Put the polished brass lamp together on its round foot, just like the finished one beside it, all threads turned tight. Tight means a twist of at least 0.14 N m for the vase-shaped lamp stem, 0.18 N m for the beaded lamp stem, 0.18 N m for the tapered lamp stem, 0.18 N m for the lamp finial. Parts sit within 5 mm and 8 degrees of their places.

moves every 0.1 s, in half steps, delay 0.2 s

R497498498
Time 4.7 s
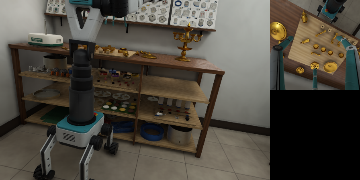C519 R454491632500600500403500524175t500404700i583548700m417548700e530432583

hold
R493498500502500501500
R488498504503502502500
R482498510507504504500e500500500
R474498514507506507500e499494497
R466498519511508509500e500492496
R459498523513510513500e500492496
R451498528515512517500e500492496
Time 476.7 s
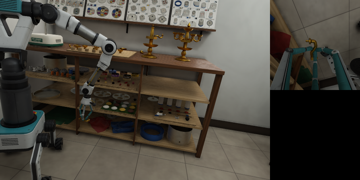C519 R409678559486599500416489446006t500484699i504504699m495504698e456524541

R499450497e500454493
R499448497e500454493
R499448497e500454493
R499450497e499454494
R499448494e499454494
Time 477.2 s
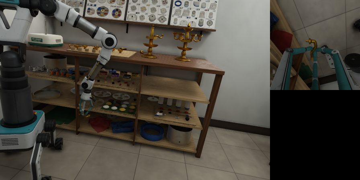C519 R410668559486599500416489446006t500484699i504504699m495504698e457514539

R499448497i491490496m512492495e499454494
R499446497498500499500e500452493
R499448497e499452494
R499448497t500511497i486490493e499452494
R500448496e499452494
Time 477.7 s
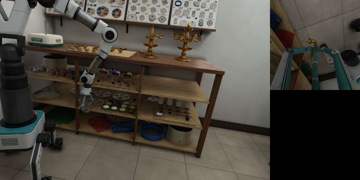C519 R410657559487599500416488446006t500484699i505504700m496504698e456504538

R499446497e499450494
R500444496e499448494
R500444496i486491493e499448494
R500444496e500448496
R499448494e500452496
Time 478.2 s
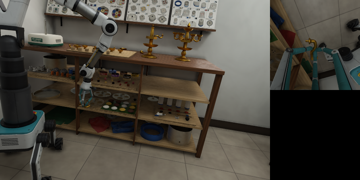C519 R410646558487599499416488446006t500483699i504504699m495503698e456493536

R499450497e499454497
R499454497e498458496
R499460497e495462497
R499470497e495472497
R499478497498500499500e495482497
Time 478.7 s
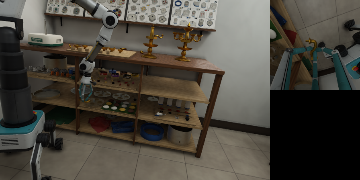C519 R410635558487599499416488446006t500483699i504504699m495503698e456483535

hold
hold
hold
R509480497
R521462497
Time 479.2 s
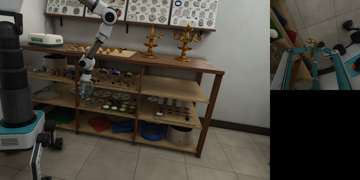C519 R410633558487599498416488446006t500483699i504504699m495503698e455481535

R537440495
R544428495
R550418492
R553414491
R553412491
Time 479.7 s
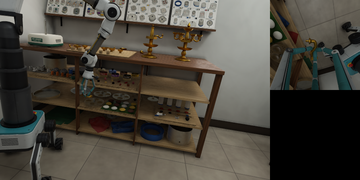C519 R416623557487599499416489446006t500483699i504504699m495503698e461468534

R552414493
R552414493
R552414493
R554412494
R555412492
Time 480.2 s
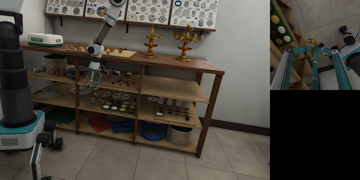C519 R429603555487599499416488446006t500483699i504504699m495503698e467447531

R553412491
R553414491
R550414492
R553414491
R553414491e482406503
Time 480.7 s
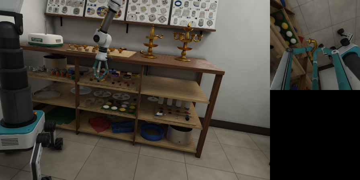C519 R442585554487599499416488447006t500483699i504504699m495503698e467426528

R550414492499502497500e477406507
R549414491498506492500e473410509
R549412491499512487500e471412500
R547414490499514483500e470418495
R547414490500516481500e470422488
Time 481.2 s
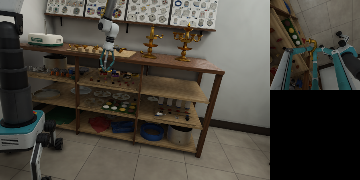C519 R454566553491600498414491449006t500483699i504504699m495503698e463405527

R547414490500518478500e470428481
R546414491500520478500
R546414491501522477500
R548414493502522475500
R547414494503522473500
